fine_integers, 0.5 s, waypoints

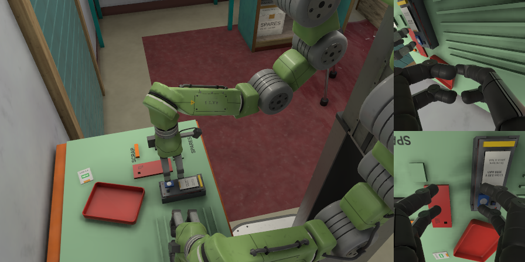R 419 -122 895, 0 0 -100, -5 100 -1, 59, tips 19 -37 147, 18 37 147, -18 38 147, -18 -38 147. L 428 104 918, 22 -60 -77, 17 80 -58, 0, tips 0 0 147, 18 -11 108, -18 -11 109, -18 11 109. Base. Camera 434 463 1664, -11 -67 -73, -98 18 -2
41883,-12183,89545,-849,31382,-79,5868,1860,-3722,14676,1842,3746,14659,-1842,3762,14712,-1842,-3776,14667,42844,10439,91772,1377,27188,-9091,0,6,-12,14656,1842,-1119,10805,-1842,-1127,10859,-1842,1125,10855,0,0,0

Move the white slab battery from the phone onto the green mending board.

37868,-7077,89155,-615,31490,43,5855,1860,-3754,14677,1842,3759,14656,-1842,3732,14713,-1842,-3729,14664,42856,10453,91775,1375,27194,-9082,0,67,27,14711,1842,-1107,10790,-1842,-1136,10852,-1842,1134,10847,-25,-4,-2
